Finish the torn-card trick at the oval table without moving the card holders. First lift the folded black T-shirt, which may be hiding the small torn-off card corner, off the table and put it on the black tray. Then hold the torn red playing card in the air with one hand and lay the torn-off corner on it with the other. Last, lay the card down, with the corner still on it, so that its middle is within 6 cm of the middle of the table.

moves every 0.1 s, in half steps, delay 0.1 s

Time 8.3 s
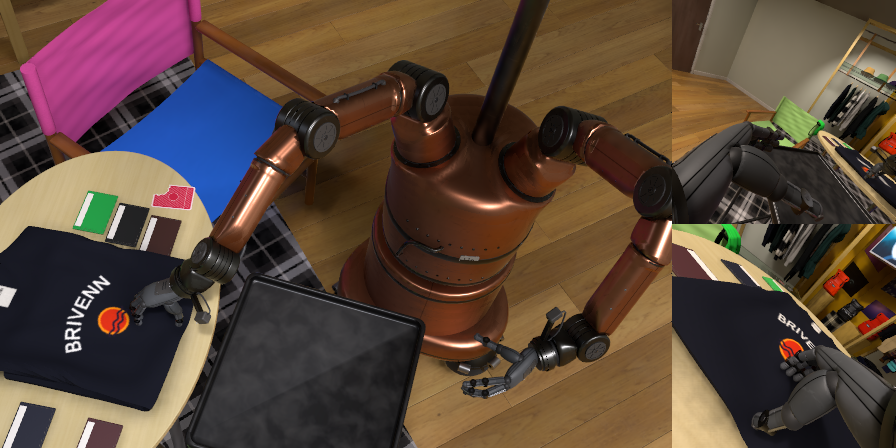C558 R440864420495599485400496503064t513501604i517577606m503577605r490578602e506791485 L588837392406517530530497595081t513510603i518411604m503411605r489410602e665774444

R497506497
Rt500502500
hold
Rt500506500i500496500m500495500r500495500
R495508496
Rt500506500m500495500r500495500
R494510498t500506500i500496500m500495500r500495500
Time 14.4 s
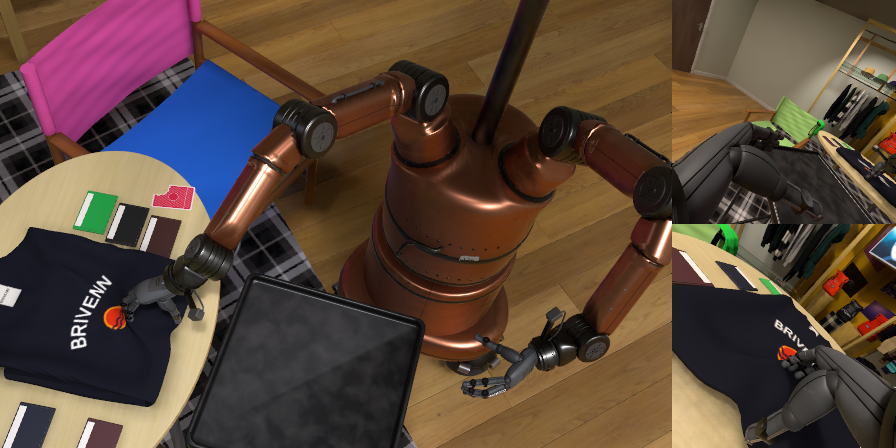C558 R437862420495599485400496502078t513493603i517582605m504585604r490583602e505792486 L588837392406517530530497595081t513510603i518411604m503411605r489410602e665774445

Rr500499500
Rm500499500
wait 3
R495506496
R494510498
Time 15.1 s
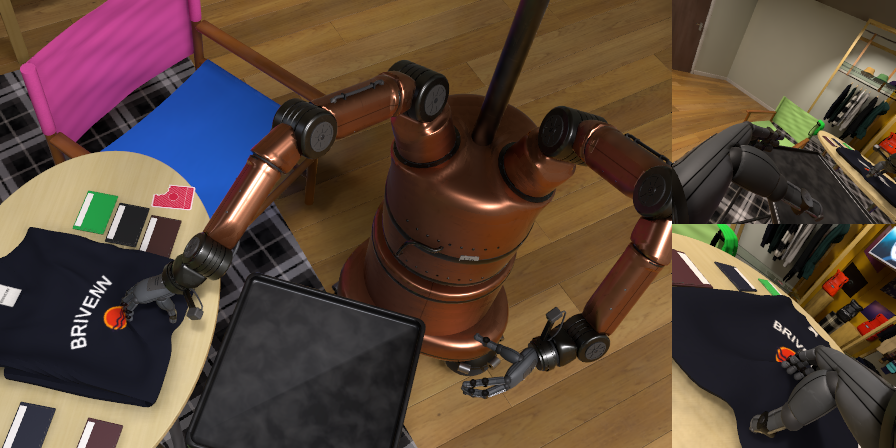C558 R436862420495599485400496503070t513498604i517581605m504581605r489581602e505792486 L588837392406517530530497595081t513510603i518411604m503411605r489410602e665774445

R494514498
R495514496
R497514497
R497514497
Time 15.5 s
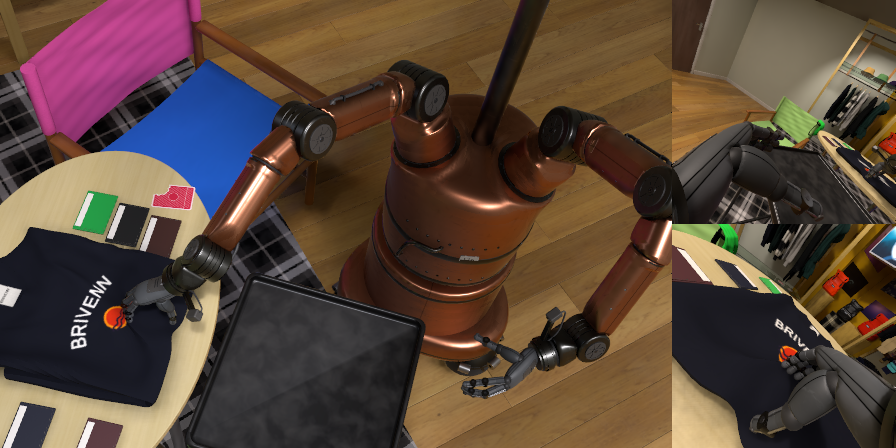C558 R436863420495599485400496502070t513498604i517581605m504581605r489581602e505793486 L588837392406517530530497595081t513510603i518411604m503411605r489410602e665774445

R497514497
R495514496
R495518496
R497504497
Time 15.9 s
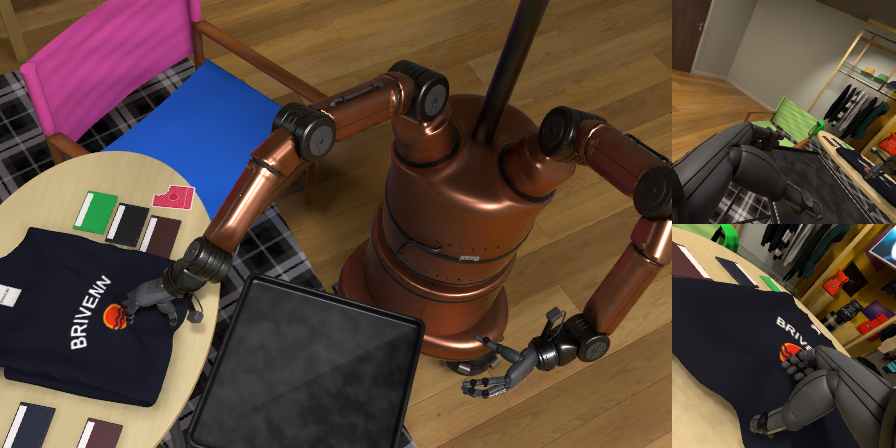C558 R436865420495599485400495503070t513498604i517581605m504581605r489581602e504794486 L588837392406517530530497595081t513510603i518411604m503411605r489410602e665774444

R497502497m499500500
hold
Rt500500501
hold
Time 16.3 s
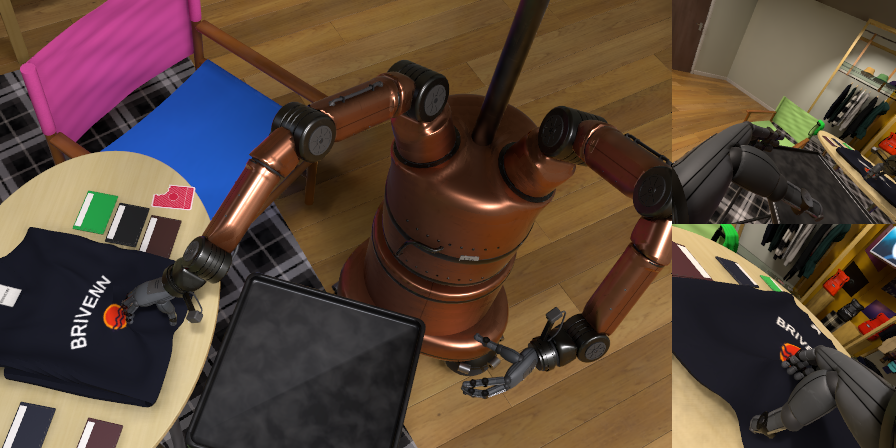C558 R436865420495599485400496503070t513498604i517581605m503581605r489581602e504794486 L588837392406517530530497595081t513510603i518411604m503411605r489410602e665774444

hold
R497506497t499499500m501500500
R497508497
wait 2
R497508495t499502499i500493500m500495500r500494500
hold
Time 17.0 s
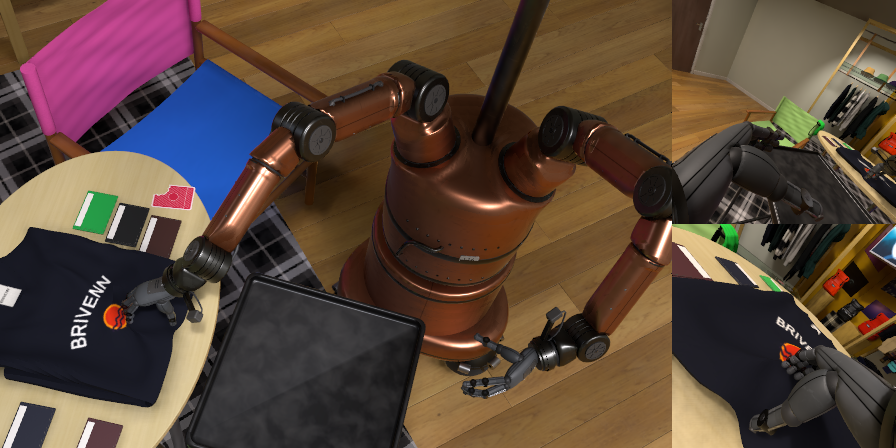C558 R436865420495599485400496503070t513498605i517581605m504581605r489581602e504794486 L588837392406517530530497595081t513510603i518411604m503411605r489410602e665774444

R497510497t500503499i500493500m500495500r500494500
Rt500506500i500494500m500495500r500494500
R495510496t500507500i500494500m500495500r500494500
R495510496t500508500i500494500m500495500r500495500
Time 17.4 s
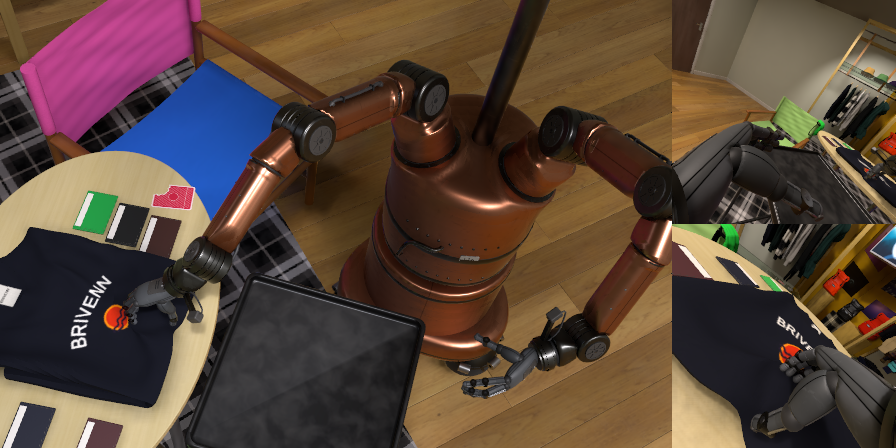C558 R436865420495599484400496503061t513500604i517572605m504575605r490573602e504794486 L589837392406517530530497595081t513510603i518411604m503411605r489410602e665774444

Ri501494500m500495500r500495500
Rt500508500i501495500m500495500r500495500
R494512498i500495500m500495500r500495500
Rt500508500i500495500m500495500r500495500
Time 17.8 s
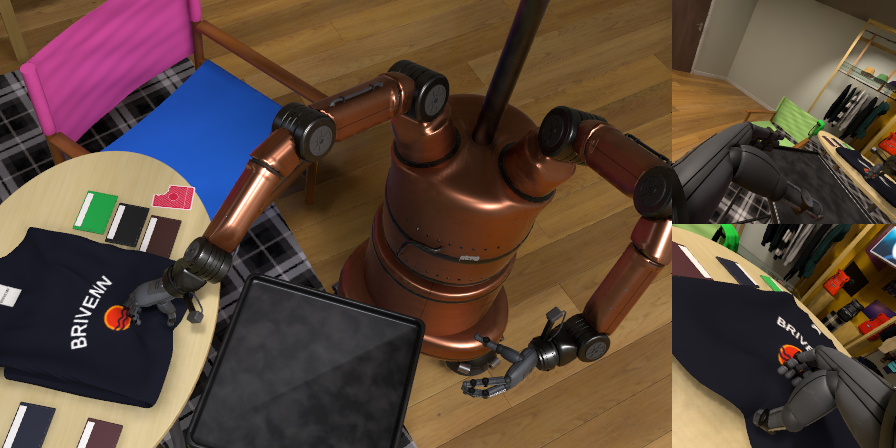C558 R436865420495599484400496502051t513505604i518565605m504571605r490567602e504794486 L589837392406517530530497595081t513510603i518411604m503411605r489410602e665774444

Rm500495500r500495500
Rt499507501i500496500m500495500r500495500
Rt499507501i500496501m500495500r500495500
Rm500495500r500495500
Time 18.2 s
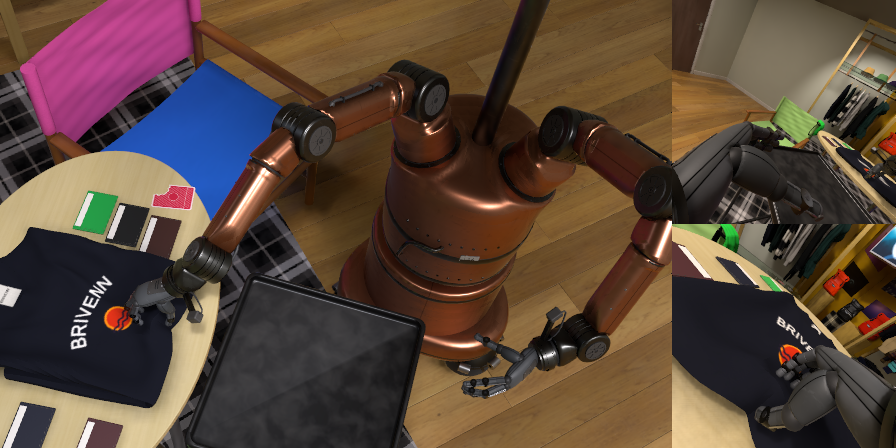C558 R436865420495599484400496502044t513507604i518560605m504567605r490562602e504794486 L589837392406517530530497595081t513510603i518411604m503411605r489410602e665774444

Ri500495500m500495500r500496500
Ri500493500m500495500r500495500
Ri500493500m500495500r500495500
R497512497t499506500i500494500m499494500r500495500
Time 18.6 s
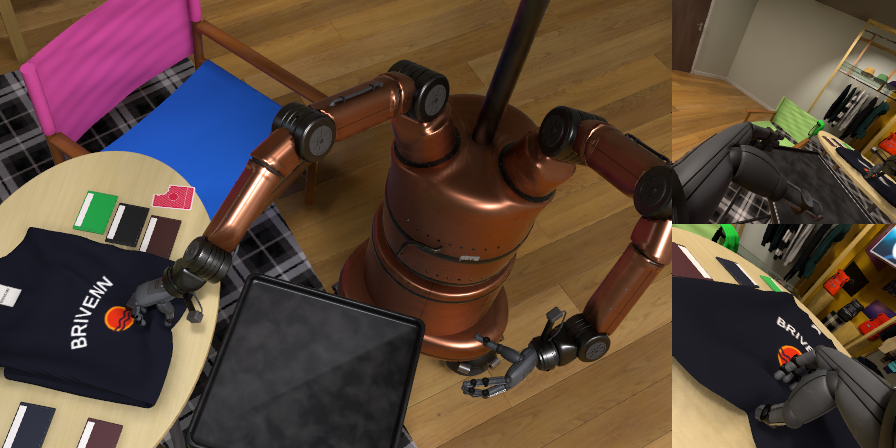C558 R436865420495599484400496502038t513508605i518554606m504563606r490557602e504794486 L589837392406517530530497595081t513510603i518411604m503411605r489410602e665774444

Ri500493500m499494500r500495500
Rt499506499i500493499m500494499r500495500
Rt499507499i500492499m500494499r500495500
R495512496t499507500i500492499m500494500r500495500
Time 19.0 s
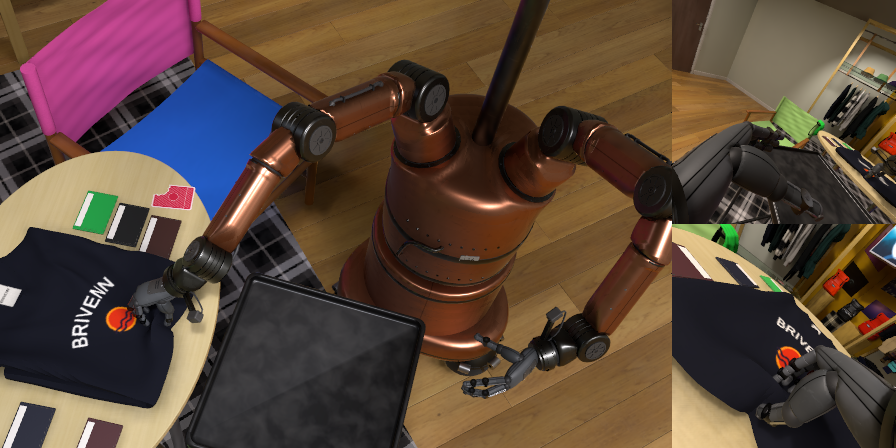C558 R436865420495599484400496503031t513510605i518548606m503559606r490552602e504794486 L589837392406517530530497595081t513510603i518411604m503411605r489410602e665774444

Rt499507500m500495500r500495500
Rt499508500i500493498m500495500r500494500
R497512497t499503500m500494500r500494500
Rm500494500r500494500
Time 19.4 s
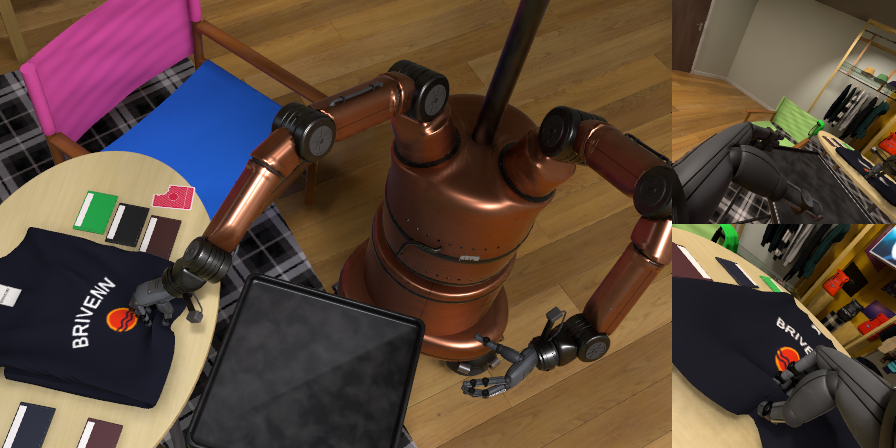C558 R436865420495599484400496503022t513513605i518542606m503553606r489547603e504794486 L589837392406517530530497595081t513510603i518411604m503411605r489410602e665774444

Rm500494500r500493499
Rm500493499r500494499
Rm500493499
Rm500493499
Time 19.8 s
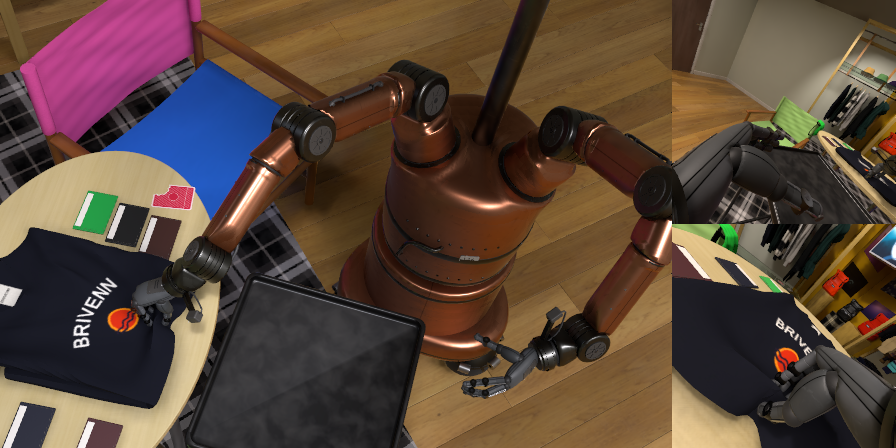C558 R436865420495599484400495503019t513512605i518540605m503547606r489541603e504794486 L589837392406517530530497595081t513510603i518411604m503411605r489410602e665774444

Ri499502500m500495499
Rt501525495i498493497m501494497
Rt503541485i497483491m501489493
Rt506551474i497475485m501485491
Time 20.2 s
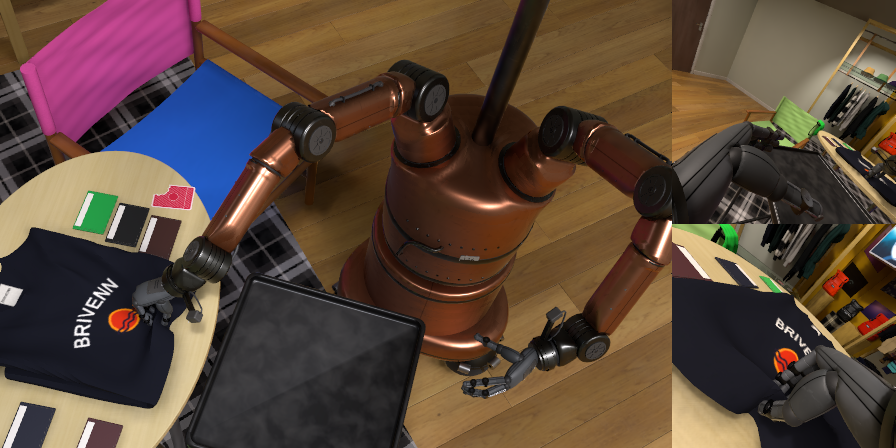C558 R436865420495599485400495502006t514521604i517538604m503542604r489540603e504794486 L589837392406517530530497595081t513510603i518411604m503411605r489410602e665774444

Ri497476485
Rt505543475i497476484m502489494
Rt505544474i496476483m501488494
R498512496t505545474
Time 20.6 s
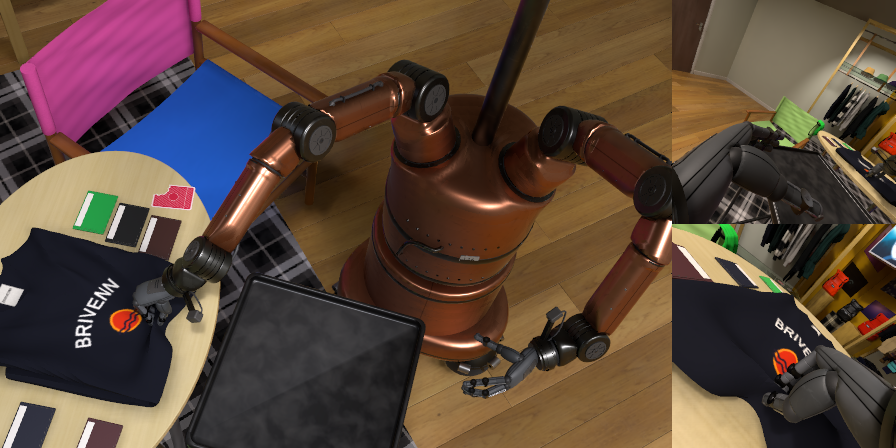C558 R436865420495599484400495503003t515523604i518538604m504539603r489539602e504794486 L589837392406517530530497595081t513510603i518411604m503411605r489410602e665774444

Rm502487493
hold
Rt505544473m502487493
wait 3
R494500498
R493494496m502487493
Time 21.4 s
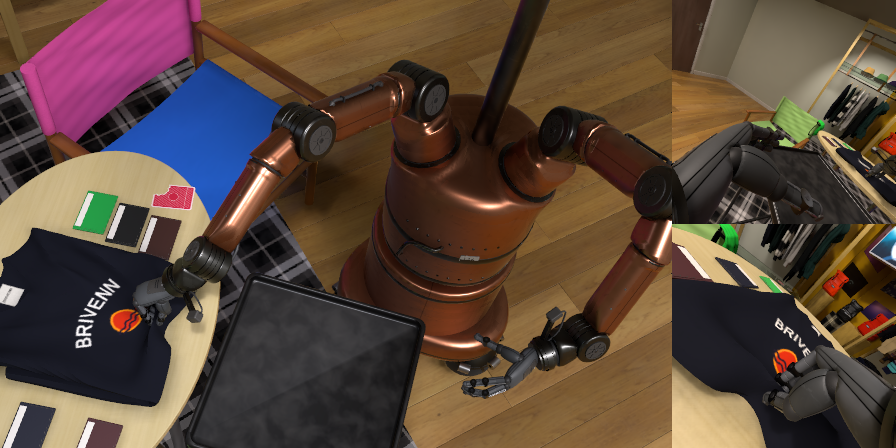C558 R436864420495599485400495502002t515524604i518539604m503538604r489539602e504794486 L589837392406517530530497595081t513510603i518411604m503411605r489410602e665774444

R490484497
R487470500t505545473
R480450502496498505500m502487492
R475438502491496511500
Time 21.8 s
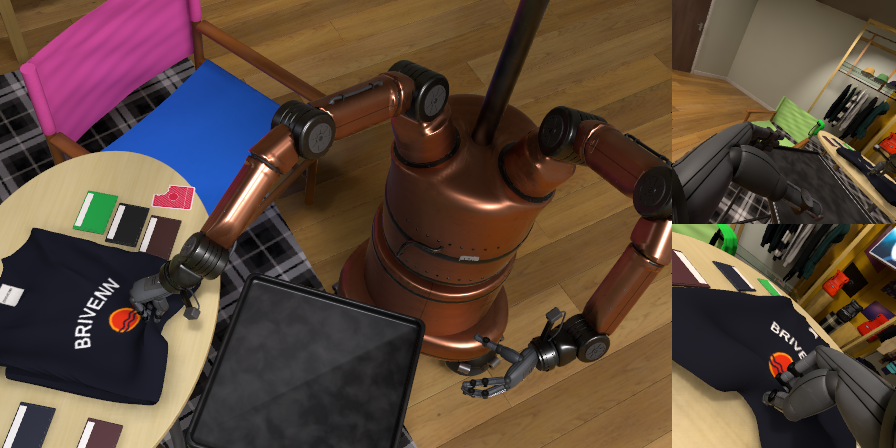C558 R434859421495599484400495502002t515524604i518539605m503538605r489539602e504791488 L588837392406517530530497595081t513510603i518411604m503411605r489410602e665774445

R471428504489496517500
R468422504486496520500
R468418504486496520500
R465418507486496520500
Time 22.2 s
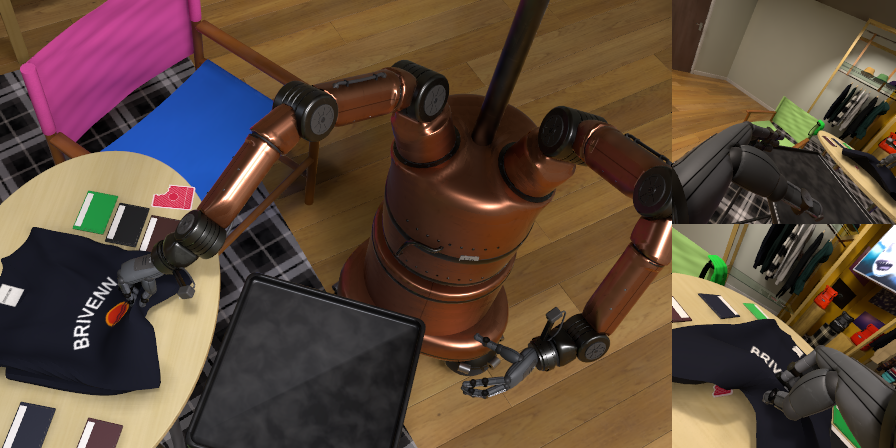C558 R428842422483595475402482500002t515525604i518540605m503538605r489539602e505781493 L588837392406517530530497595081t513510603i518411604m503411605r489410602e665774444

R465418507488496521500
R466422506488496521500
R472432503489496517500
R477450502490496512500
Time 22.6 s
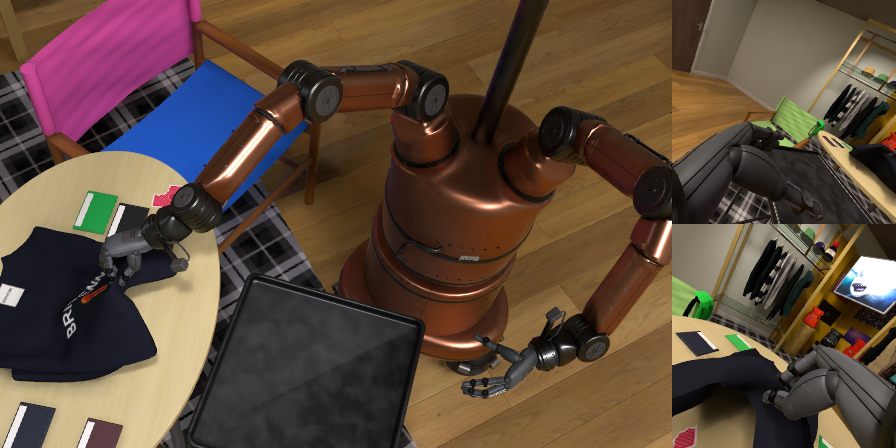C558 R421824423470589466405467499001t515525604i518540605m503538605r489539602e507774497 L588837392406517530530497595081t513510603i518411604m503411605r489410602e665774444

R484474500
hold
hold
hold
